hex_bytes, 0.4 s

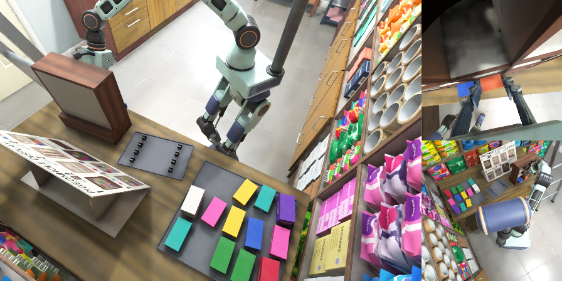R -428 676 705, -13 93 -34, -93 0 36, 52. Base. Camera 1656, 6 82 57, 100 -7 0

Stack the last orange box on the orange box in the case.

7F87F880B818806808A2B800800800
